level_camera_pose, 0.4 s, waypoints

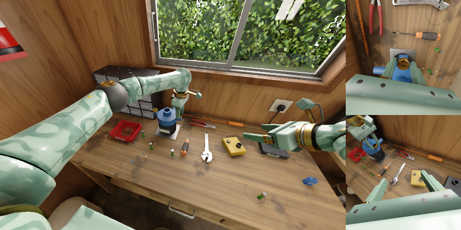R 307 325 279, -32 65 69, 91 0 42, 90. L 37 418 482, 0 100 0, -43 0 -90, 39. Base. Head 17 41. Camera 576, 0 66 75, 100 0 0
R577581320468565569591500542090 L509605371500600500457500410039 B500500500 E500500

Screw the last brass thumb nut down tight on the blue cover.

L509605371500600500452500413016
